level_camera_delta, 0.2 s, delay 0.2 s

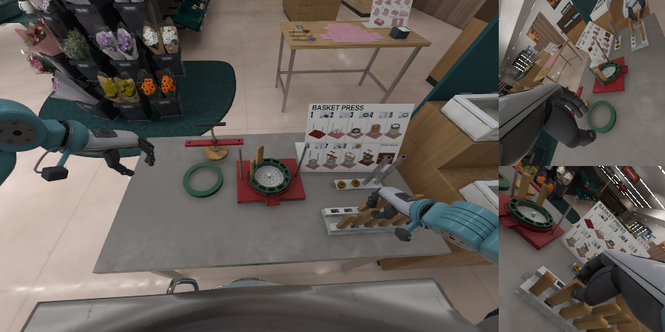R 383 529 228, 0 100 4, -4 -4 100, 7, tips 15 36 124, 24 57 126, 7 58 125. L -290 383 290, 0 100 0, -67 0 -74, 35, tips 15 -22 124, 24 -72 125, 7 -72 125. Base. Head -3 53. Camera 696, 0 80 60, 100 0 0

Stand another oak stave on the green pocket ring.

R459454542500499501493t502515495i498491497m499493497 L500500500t500500500m500499500 B500500500
